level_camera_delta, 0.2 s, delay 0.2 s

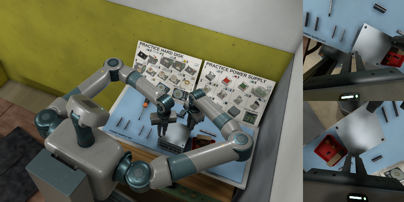R 267 1382 933, 0 100 -1, -48 1 88, 15. L 105 1367 879, 0 100 0, 99 0 17, 15. Base. Camera 1496, 3 78 63, 100 -4 0

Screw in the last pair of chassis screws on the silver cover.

R500507500500500500500 L497519494500471500500 B500500500
